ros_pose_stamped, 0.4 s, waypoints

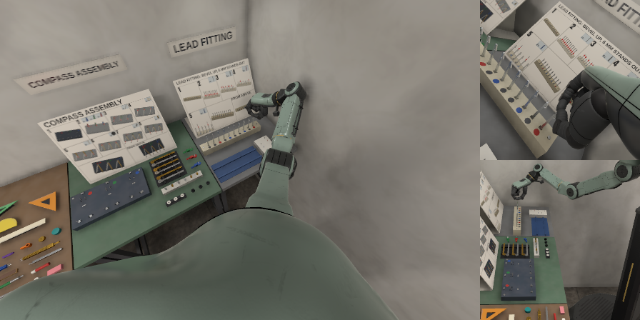R 795 121 902, 6 23 -97, 36 90 23, 0, tips 21 49 127, 27 62 128, 8 53 82, -13 50 73. Base. Head 14 56. Camera 96 17 1532, 54 14 -83, 25 -97 0
pose: {position: {x: 0.7950, y: 0.1210, z: 0.9025}, orientation: {x: 0.187, y: 0.975, z: 0.119, w: 0.006}}
gripper: {position: 0.0000}
thumb: {thumb_x: 0.0213, thumb_y: 0.0492, thumb_z: 0.1270}
index: {index_x: 0.0266, index_y: 0.0620, index_z: 0.1282}
middle: {middle_x: 0.0082, middle_y: 0.0526, middle_z: 0.0822}
ring: {ring_x: -0.0132, ring_y: 0.0498, ring_z: 0.0732}
base: {forward: 0.0000, left: 0.0000, turn_left: 0.000}
head: {pan: 0.250, tilt: 0.980}

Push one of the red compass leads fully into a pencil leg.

pose: {position: {x: 0.7949, y: 0.1210, z: 0.8953}, orientation: {x: 0.188, y: 0.975, z: 0.116, w: 0.003}}
thumb: {thumb_x: 0.0237, thumb_y: 0.0616, thumb_z: 0.1211}
index: {index_x: 0.0275, index_y: 0.0511, index_z: 0.1235}
middle: {middle_x: 0.0082, middle_y: 0.0526, middle_z: 0.0801}
ring: {ring_x: -0.0132, ring_y: 0.0501, ring_z: 0.0711}
base: {forward: 0.0003, left: 0.0000, turn_left: 0.000}
